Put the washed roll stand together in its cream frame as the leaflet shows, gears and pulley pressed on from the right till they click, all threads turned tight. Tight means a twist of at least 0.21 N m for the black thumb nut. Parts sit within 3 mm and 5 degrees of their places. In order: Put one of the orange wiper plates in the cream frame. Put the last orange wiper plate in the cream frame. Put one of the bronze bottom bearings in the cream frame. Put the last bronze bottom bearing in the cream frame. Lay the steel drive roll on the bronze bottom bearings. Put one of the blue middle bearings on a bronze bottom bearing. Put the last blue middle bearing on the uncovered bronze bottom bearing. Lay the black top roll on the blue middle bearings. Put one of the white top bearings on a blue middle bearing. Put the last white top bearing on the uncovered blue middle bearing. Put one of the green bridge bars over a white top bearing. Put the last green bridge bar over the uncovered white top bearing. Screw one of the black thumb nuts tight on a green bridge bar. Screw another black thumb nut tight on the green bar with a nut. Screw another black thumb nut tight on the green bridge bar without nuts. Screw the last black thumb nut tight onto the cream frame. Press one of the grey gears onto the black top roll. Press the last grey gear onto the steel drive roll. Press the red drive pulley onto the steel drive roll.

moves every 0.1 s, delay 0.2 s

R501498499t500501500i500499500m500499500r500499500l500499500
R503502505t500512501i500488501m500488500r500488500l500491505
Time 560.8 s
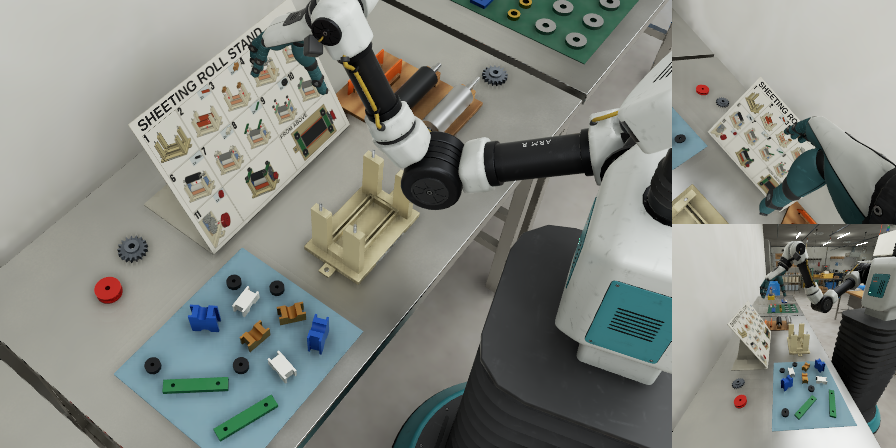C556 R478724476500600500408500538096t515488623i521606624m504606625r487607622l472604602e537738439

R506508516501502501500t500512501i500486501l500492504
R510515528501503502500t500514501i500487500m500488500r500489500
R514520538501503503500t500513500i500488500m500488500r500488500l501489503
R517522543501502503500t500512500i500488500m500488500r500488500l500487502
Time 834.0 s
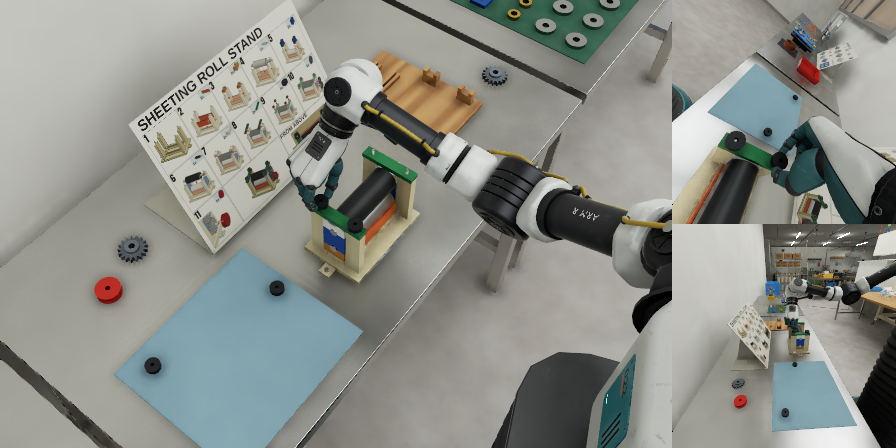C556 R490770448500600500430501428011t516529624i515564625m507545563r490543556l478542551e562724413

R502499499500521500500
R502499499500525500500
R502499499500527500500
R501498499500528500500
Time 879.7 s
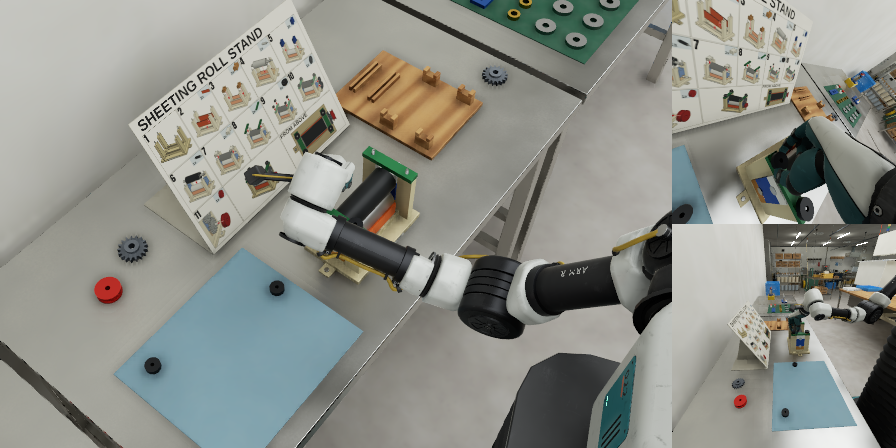C556 R490771448500600500511500599010t511530624i517564625m507546562r490543556l478542551e555741383

Rt501501500i500499500
Rt500498500i500502500
Rt501496500i500504500
R501498499500501500500t501496500i500505500
Rt501497500
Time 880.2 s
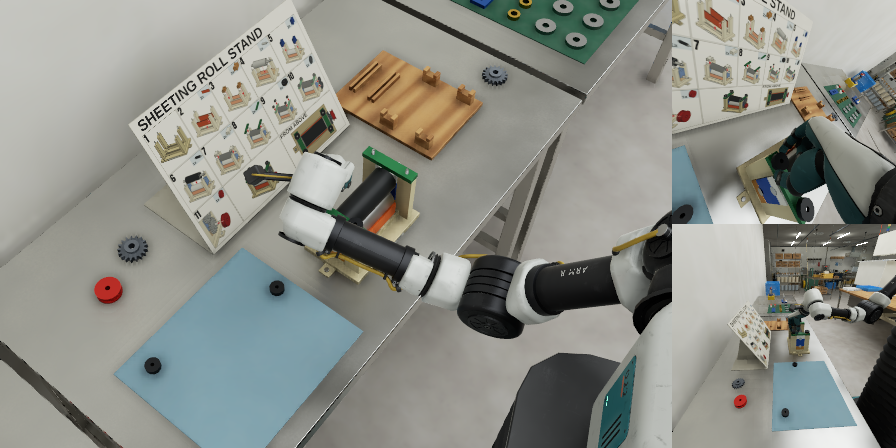C556 R490771449500600500511500599014t510527624i517567625m507546562r490543556l478542551e555741383

Rt502496500i500501500m500499503r500498502l500499502
Rt503497500i499500500m500498507r500499504l500499503
R500494498i499500500m500498507r500498507l501498506
R500484498t502500500i499501500m499499507l501499503
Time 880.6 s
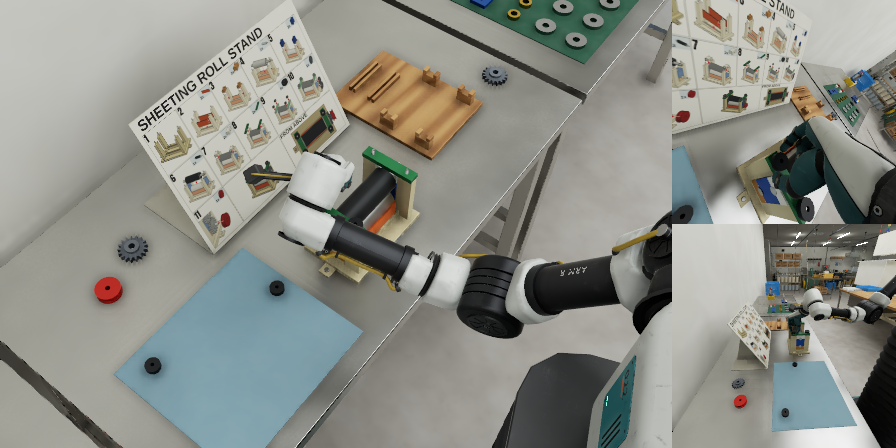C556 R490771449500600500512500599020t512522624i517570625m507544566r490542558l478541552e555741383

R500475498m499500505r500500504l500500502
R501473499r500500502l500500502
R501479499r500500502
R501488499i499500500m500500501
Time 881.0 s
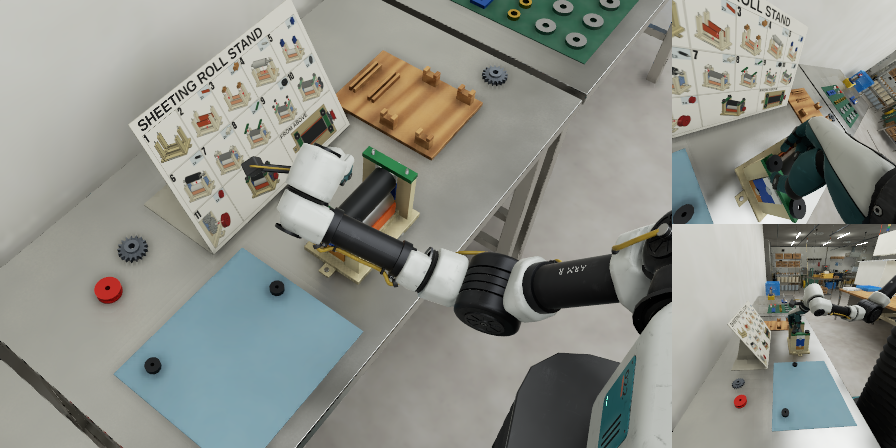C556 R490764448500600500512500599020t514522624i516571625m506543573r490541564l478540557e553740384

Rr500500502l500500501
Rr500499501
hold
Rl501499501
hold
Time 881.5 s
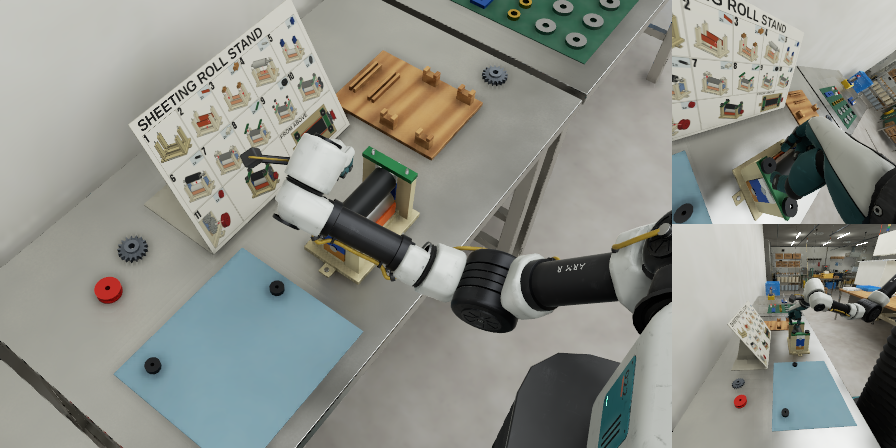C556 R490761448500600500512500599020t514522624i515571625m506543574r490540566l479539559e553739384

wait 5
B502499502
B509496509
B520491518
R497500501 B529486526
B536483532
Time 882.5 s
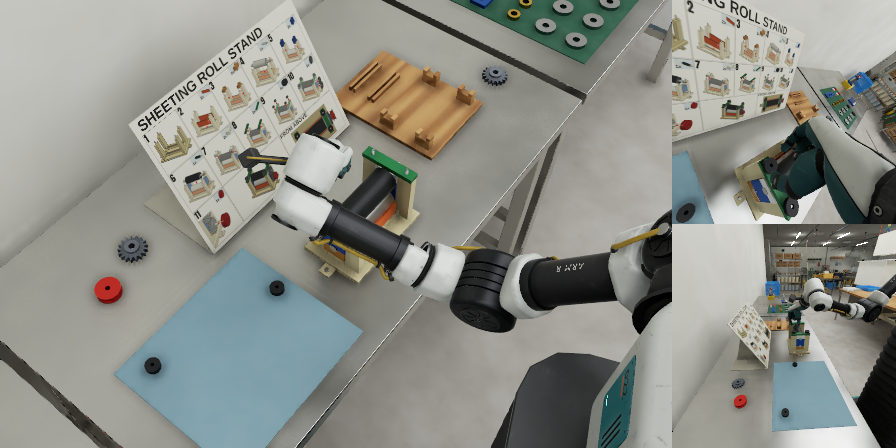C556 R487760448500600500510500599020t514522624i515571625m506543574r490540566l479539559e547739387

B540482536
B538483535
B534485531
B526488524
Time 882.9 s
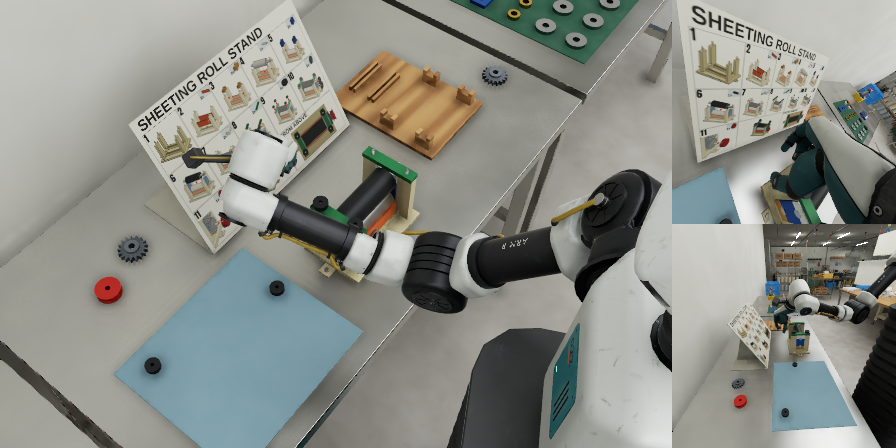C556 R459762451500600500500500600020t514522624i515571625m506543574r490540566l479539559e526739394

B516493515
hold
R504497498
hold
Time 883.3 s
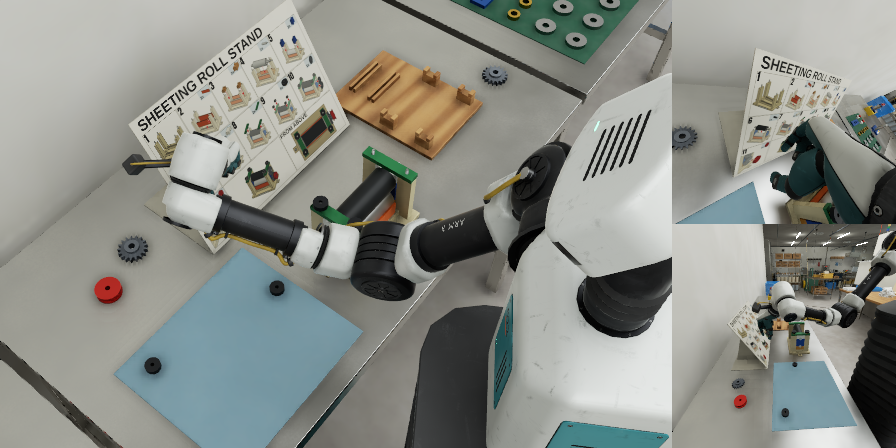C556 R443761449501600500494500600020t514522624i515571625m506543574r490540566l479539559e517739396

hold
hold
hold
hold
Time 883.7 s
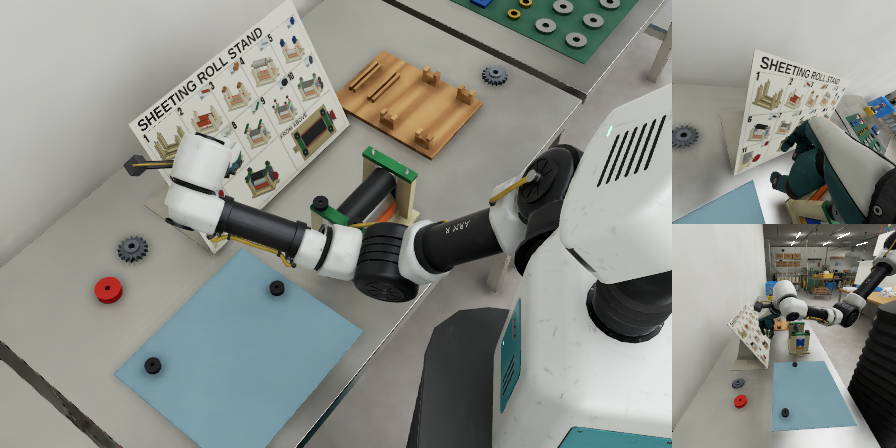C556 R444761448500600500494500600020t514522624i515571625m506543574r490540566l479539559e516739397

hold
hold
hold
hold
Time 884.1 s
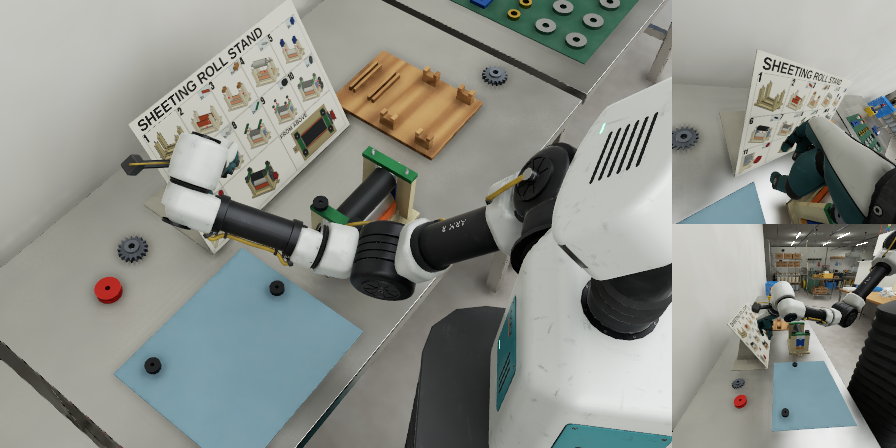C556 R444761449500600500494500600020t514522624i515571625m506543574r490540566l479539559e516739397

R498500495500495500500t501497500i500503500
R496502490500490500500
R495504484500485500500
R495505481500482500500
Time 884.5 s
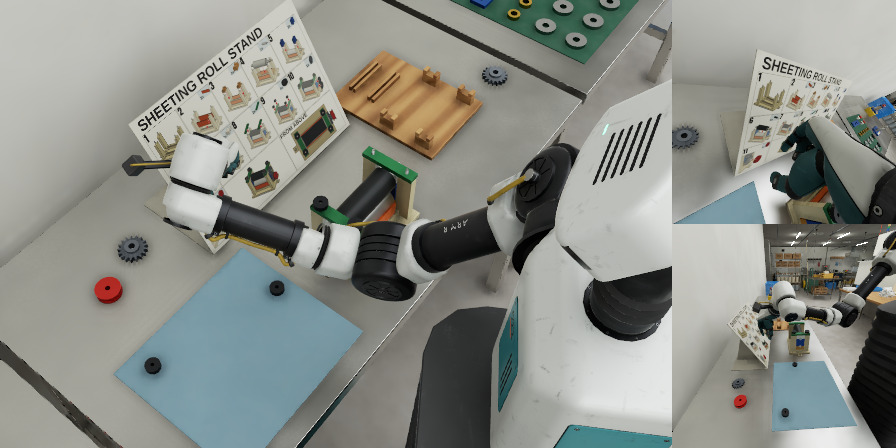C556 R443761448500600500490500599022t515521624i515573625m506543574r490540566l479539559e517740396

R493505479500480500500
R493505480500480500500
R492506480500480501500
R492506480500480501500
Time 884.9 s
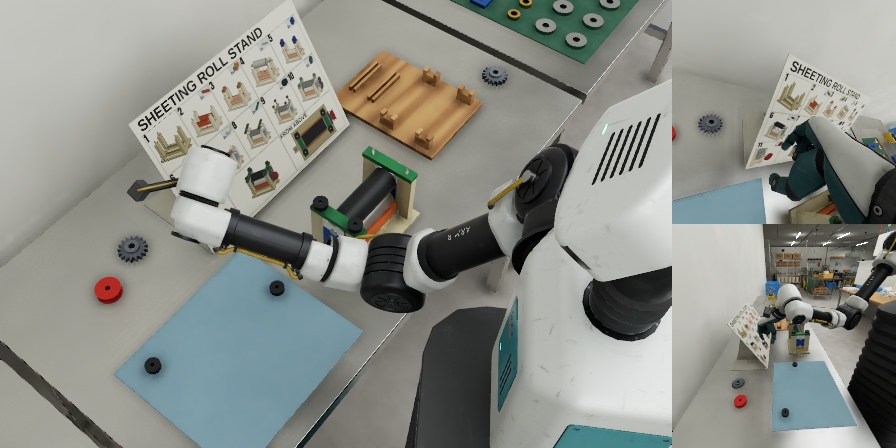C556 R441764441501600500466500594024t515519624i515574625m506543574r490540566l479539559e521743392

R493506479500480500500
R493505479500480500500
R493506479500480500500
R493505480500480501500
